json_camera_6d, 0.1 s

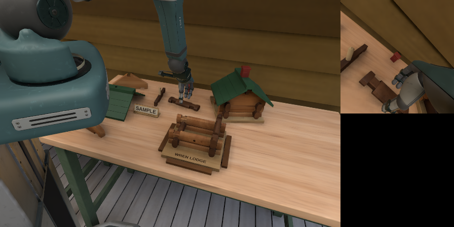R 75 -81 1017, 0 83 56, 50 -48 72, 44, tips 15 1 125, 21 60 126, 4 59 125. Base. Camera 1375, 2 -82 -57
{"arm": {"position": [0.075, -0.081, 1.017], "rotation": [-0.866, -0.276, 0.417, 0.500, -0.484, 0.718], "gripper": 0.044, "thumb": [0.015, 0.001, 0.125], "index": [0.021, 0.060, 0.126], "middle": [0.004, 0.059, 0.125]}, "base": [0.000, 0.000, 0.000]}

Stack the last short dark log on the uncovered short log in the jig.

{"arm": {"position": [0.075, -0.073, 1.026], "rotation": [-0.866, -0.276, 0.417, 0.500, -0.485, 0.717], "gripper": 0.044, "thumb": [0.015, 0.000, 0.124], "index": [0.021, 0.060, 0.126], "middle": [0.004, 0.060, 0.126]}, "base": [0.000, 0.000, 0.000]}
